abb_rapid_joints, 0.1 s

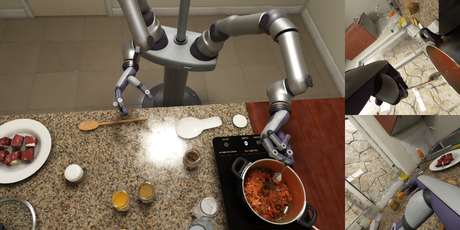R joints -25 25 118 27 -41 45, 608 -63 176, 64 73 -24, 76 -66 0, 95, tips 16 -4 137, 28 107 138, 5 107 138, -17 108 134. L joints 18 30 63 106 23 150, 745 452 284, 83 55 1, -55 83 -12, 0, tips 16 -45 136, 23 -58 137, 5 -58 138, -11 -28 71. Camera 1029 120 945, -47 -5 -88, -21 98 6
T_ROB_R: MoveAbsJ [-24.8,25.4,117.6,26.9,-41.5,45.0], vmax, fine, tool0;
T_ROB_R: g_MoveTo 95.1;
T_ROB_R: Set_thumb [16.2,-4.4,137.0];
T_ROB_R: Set_index [27.6,107.0,138.0];
T_ROB_R: Set_middle [5.5,107.3,138.1];
T_ROB_R: Set_ring [-16.9,107.5,133.9];
T_ROB_L: MoveAbsJ [17.8,29.7,63.4,105.7,23.3,149.6], vmax, fine, tool0;
T_ROB_L: g_MoveTo 0.0;
T_ROB_L: Set_thumb [16.2,-45.0,136.2];
T_ROB_L: Set_index [23.0,-58.1,137.0];
T_ROB_L: Set_middle [5.5,-58.4,137.7];
T_ROB_L: Set_ring [-11.0,-27.6,70.6];

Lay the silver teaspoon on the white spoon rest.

T_ROB_R: MoveAbsJ [-24.1,24.3,118.6,25.9,-41.1,45.6], vmax, fine, tool0;
T_ROB_R: Set_index [27.4,106.9,138.1];
T_ROB_R: Set_middle [5.5,107.5,138.1];
T_ROB_R: Set_ring [-16.7,107.7,133.9];
T_ROB_L: MoveAbsJ [17.4,27.7,65.4,98.7,24.7,147.6], vmax, fine, tool0;
T_ROB_L: Set_thumb [17.3,-57.8,132.2];
T_ROB_L: Set_index [22.1,-49.5,133.3];
T_ROB_L: Set_middle [5.5,-53.3,135.3];
T_ROB_L: Set_ring [-10.9,-27.6,70.9];
